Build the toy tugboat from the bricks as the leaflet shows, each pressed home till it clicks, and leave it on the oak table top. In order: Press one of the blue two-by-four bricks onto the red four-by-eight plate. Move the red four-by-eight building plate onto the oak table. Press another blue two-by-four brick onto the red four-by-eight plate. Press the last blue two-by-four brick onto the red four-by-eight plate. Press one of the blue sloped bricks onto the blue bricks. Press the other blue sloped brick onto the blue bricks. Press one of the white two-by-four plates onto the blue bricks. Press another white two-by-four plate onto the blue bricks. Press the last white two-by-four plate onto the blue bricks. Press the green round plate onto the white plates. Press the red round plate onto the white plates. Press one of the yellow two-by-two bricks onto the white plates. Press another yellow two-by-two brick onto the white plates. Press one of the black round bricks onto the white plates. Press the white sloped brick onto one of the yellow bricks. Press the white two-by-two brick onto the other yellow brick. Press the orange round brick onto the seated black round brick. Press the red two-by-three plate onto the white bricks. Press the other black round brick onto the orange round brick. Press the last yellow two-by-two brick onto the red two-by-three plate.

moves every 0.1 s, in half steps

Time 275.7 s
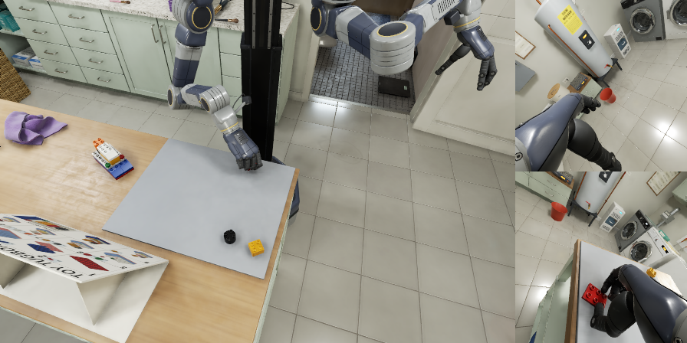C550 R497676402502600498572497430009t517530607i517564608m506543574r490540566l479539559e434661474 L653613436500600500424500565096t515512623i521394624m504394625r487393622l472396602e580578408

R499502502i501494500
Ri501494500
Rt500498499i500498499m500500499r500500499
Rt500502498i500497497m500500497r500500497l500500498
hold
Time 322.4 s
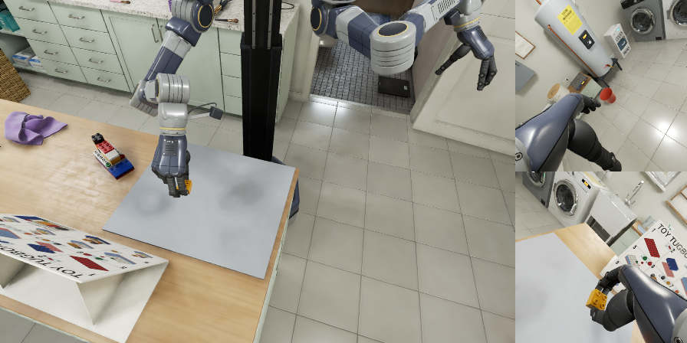C550 R454648362500600499491499400026t515526624i523567625m506567625r490543555l478541551e417639441 L653613436500600500424500565096t515512623i521394624m504394625r487393622l472396602e580578408

R408502561502526501500e478526558
R407500563502526501500e482524559
R407500563502526501500e486522559
R408500561502526501500e489520558
R410500562502526501500e494520555
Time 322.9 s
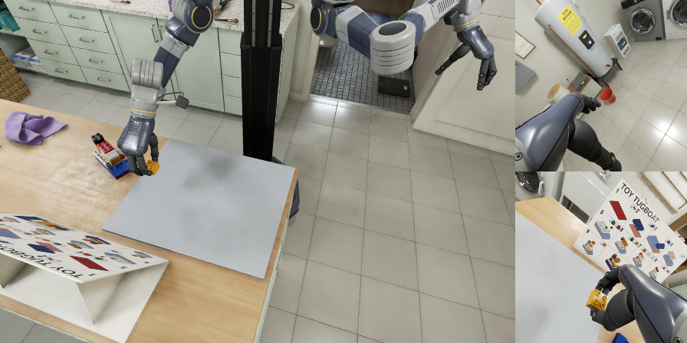C550 R429648378500600500466500406026t515526624i523567625m506567625r490544555l478541551e412646458 L652613436500600500424500565096t515512623i521394624m504394625r487393622l472396602e580578408

R410500562500526500500e496518554
R410500562500526500500
R411500560502526501500
R411500560502526501500
R413500559500524500500
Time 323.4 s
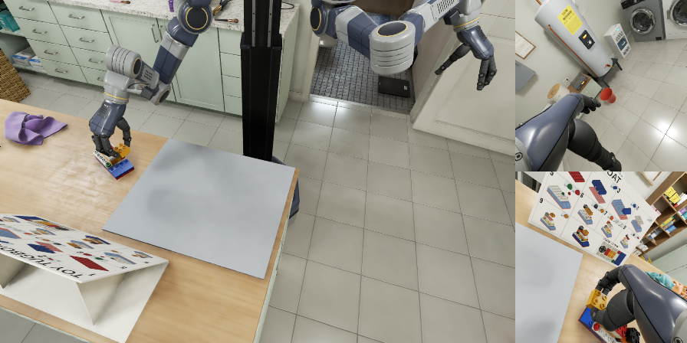C550 R404648394500600500444500417026t515526624i523567625m506567625r490544555l478541551e412650472 L652613436500600500424500565096t515512623i521394624m504394625r487393622l472396602e580578408

R419498555500522500500t501523493e499502536
R433502545502518501500e496500528
R451508533502514501500e503502520
R473508520500508500500e506504513
R490502509
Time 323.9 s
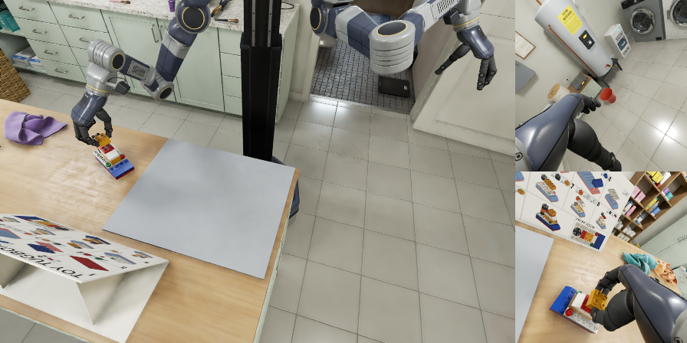C550 R388649404501600500432500426026t514526624i523566625m506567625r490544555l478541551e413651480 L652613436500600500424500565096t515512623i521394624m504394625r487393622l472396602e579578408

R499500504
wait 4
R502500501
hold
hold
hold
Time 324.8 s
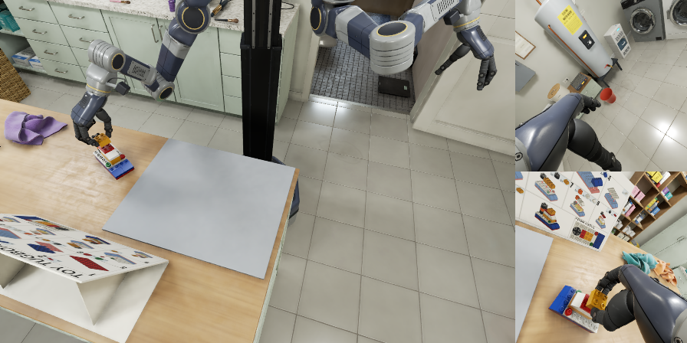C550 R388649404500600500432500426026t514526624i523566625m506567625r490544555l478541551e413652480 L652613436500600500424500565096t515512623i521394624m504394625r487393622l472396602e579578408

R504502501499502502500
R504506501497504501500
R504512501497502501500
R501516503
R501512503
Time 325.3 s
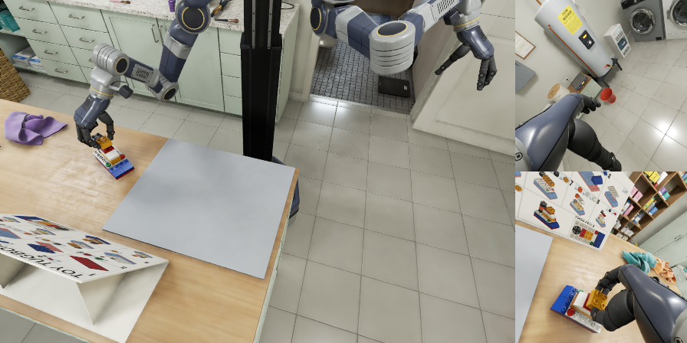C550 R389652404499600499431499428026t514526624i523566625m506567625r490544555l478541551e416654481 L652613436500600500424500565096t515512623i521394624m504394625r487393622l472396602e579578408

R499508502
hold
R499504502
hold
R499502502
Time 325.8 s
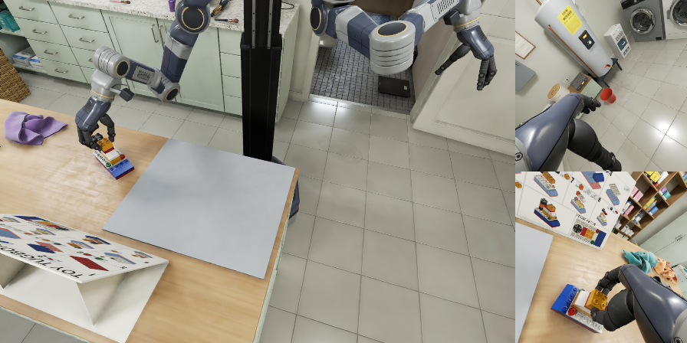C550 R389654404499600499431499428026t514526624i523566625m506567625r490544555l478541551e417654481 L652613436500600500424500565096t515512623i521394624m504394625r487393622l472396602e579578408

R499502502
R501504503
R499506502
R499506502
hold
hold
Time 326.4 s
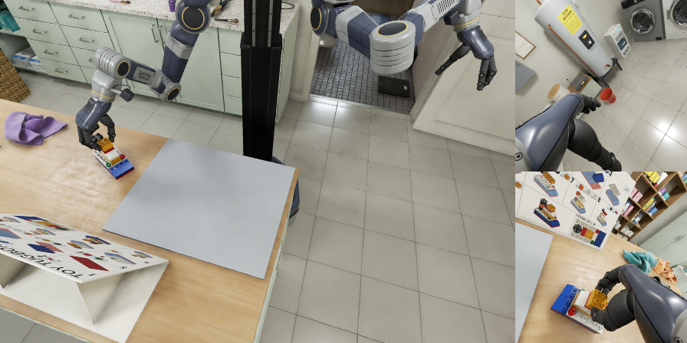C550 R389654404499600498431498428026t514526624i523566625m506567625r490544555l478541551e418655482 L653613436500600500424500565096t515512623i521394624m504394625r487393622l472396602e579578408

R499514502
R499520502
R501526503
R499530502
R499530502
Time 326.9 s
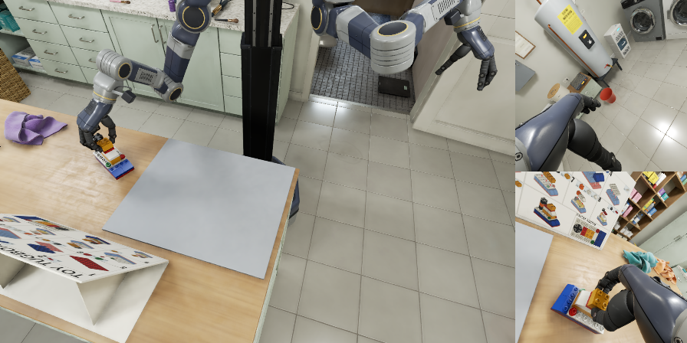C550 R389655404498600498431497428026t514526624i523566625m506567624r490544555l478541551e420655482 L653614436500600499424500565096t515512623i521394624m504394625r487393622l472396602e579578408

hold
R499514502
R499508502
R499508502
hold
hold
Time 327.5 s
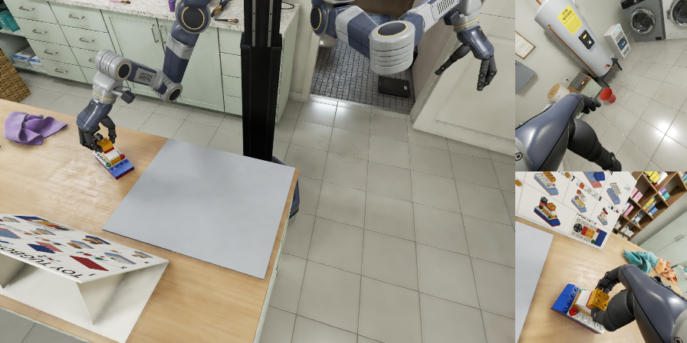C550 R389655404499600498431498428026t514525624i523566625m506566624r490544555l478541551e419655482 L653613436500600500424500565096t515512623i521394624m504394625r487393622l472396602e579578408

R499502502
R499496502
R499496502
R499496504
R499500504
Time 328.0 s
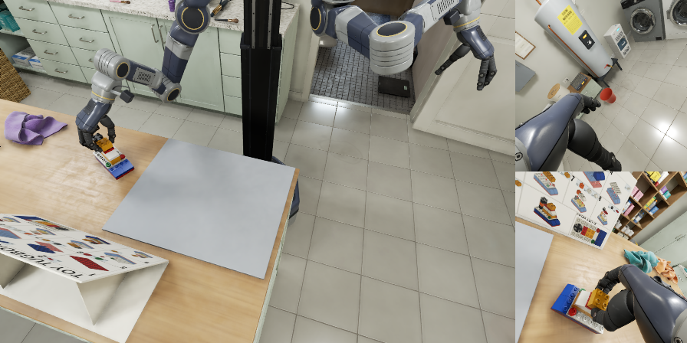C550 R388655404499600499431499428026t514525624i523566625m506567625r490544555l478541551e418655482 L652613436500600500424500565096t515512623i521394624m504394625r487393622l472396602e579578408

R499502502
R499504502
R499504502
R499504502
R499506502
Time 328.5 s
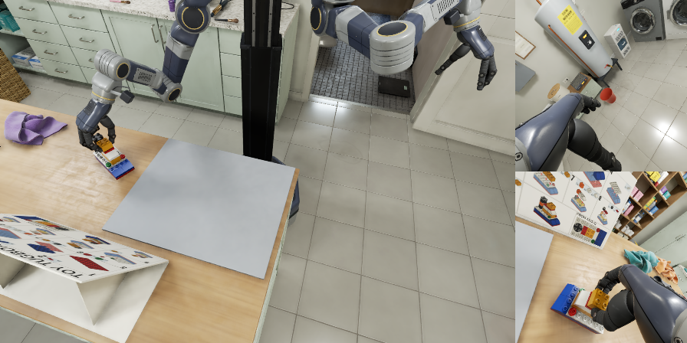C550 R388655404499600499431498428026t514525624i523566625m506567625r490544555l478541551e419655482 L652613436500600500424500565096t515512623i521394624m504394625r487393622l472396602e579578408

R499508502
R499508502
R499508502
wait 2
R499514502
R499520502
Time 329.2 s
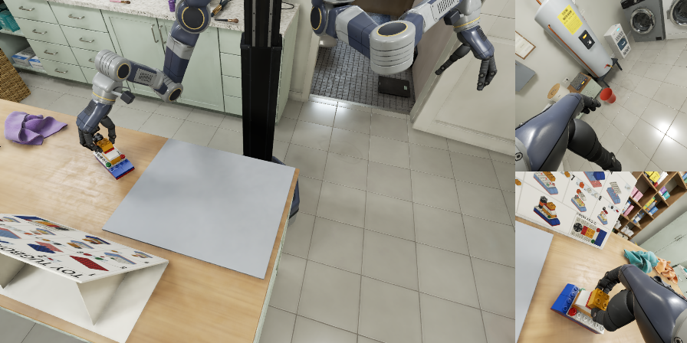C550 R388656404499600498431498428026t514526624i523566625m506567625r490544555l478541551e420656482 L653613436500600500424500565096t515512623i521394624m504394625r487393622l472396602e579578408

R499522502
R499526502501500498500
R499526502
R499524502
R499510502
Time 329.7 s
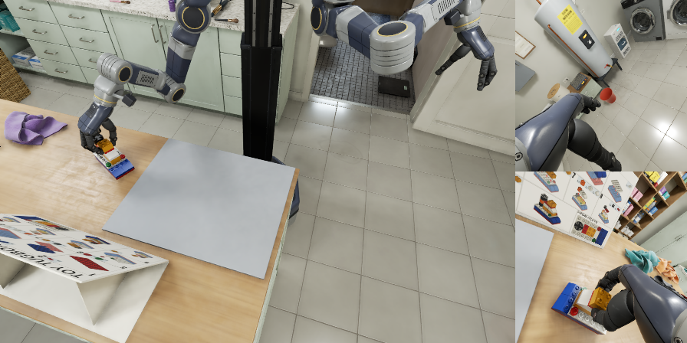C550 R388658404499600498431498428026t513526624i523566625m506566624r490544555l478541551e422657483 L653614436500600500424500565096t515512623i521394624m504394625r487393622l472396602e579578408

R499502502
R499502502
hold
hold
R499500502t503518495i499492498m500492497
Rt501506499i500497499m500497499
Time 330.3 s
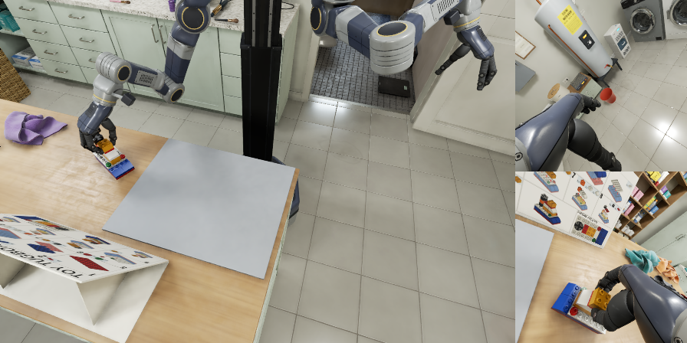C550 R388657404499600498431498428026t514525624i523566625m506567624r490544555l478541551e421656482 L652613436500600500424500565096t515512623i521394624m504394625r487393622l472396602e579578408

R499500502t500499500i500501500m500501500
Rt500498500i500502500m500502500
R501498503t500497500i500503500m500503500
R501492503t500496500i500504500m500504500e489494502
R499474502t501494500i500507500m500507500r500498504l501499504
R499452504l500499503
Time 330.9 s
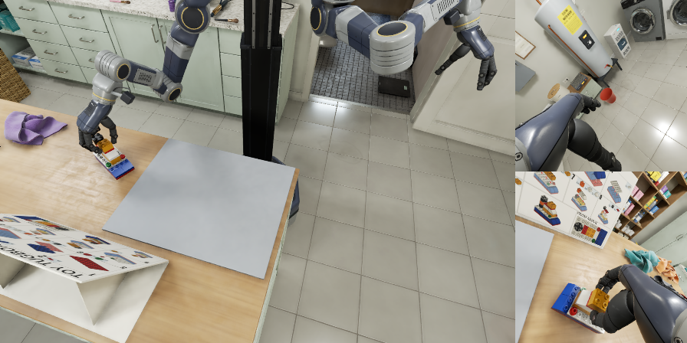C550 R388655404499600499431499428038t514520624i524572625m506572625r490543556l478541552e418655482 L652613436500600500424500565096t515512623i521394624m504394625r487393622l472396602e579578408

R501430503i500504500r500498507l501498505
R505418504m500502501r500499504l500499503
R514424514
R527438523r500500502l500500502e462468481
R534464528
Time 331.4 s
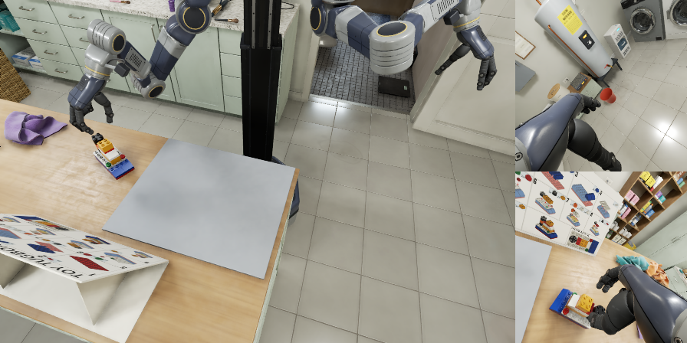C550 R392636407499600498431498427045t514517624i524576625m506577625r490541563l478539557e406646475 L652613436500600500424500565096t515512623i521394624m504394625r487393622l472396602e579578408

R532488529r500500502
R519500518r500500502l501500502
hold
R501500503
Rr500499501
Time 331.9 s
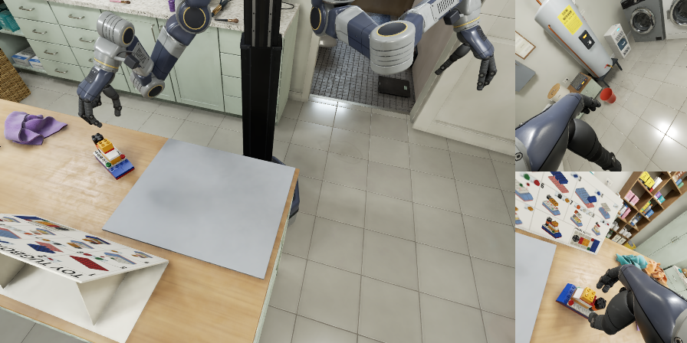C550 R396634411500600498431499428045t514517624i524576625m506577626r490541566l479539559e406646475 L652613436500600500424500565096t515512623i521394624m504394625r487393622l472396602e579578408

hold
hold
hold
hold
hold
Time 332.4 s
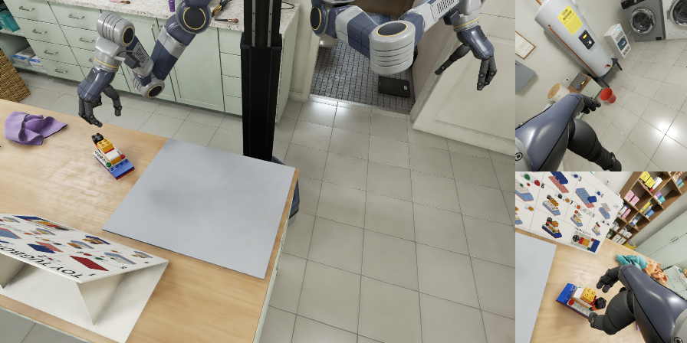C550 R396634411500600498431499428045t514517624i524576625m506577626r490540566l479539559e406646475 L652613436500600500424500565096t515512623i521394624m504394625r487393622l472396602e579578408

hold
R499500502
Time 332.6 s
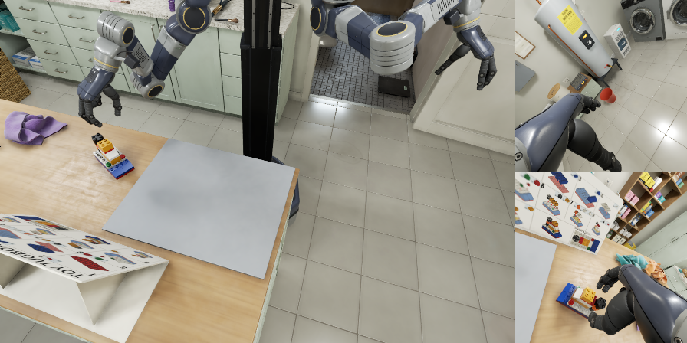C550 R396634411500600498431499428045t514517624i524576625m506577626r490540566l479539559e406646475 L652613436500600500424500565096t515512623i521394624m504394625r487393622l472396602e579578408

done
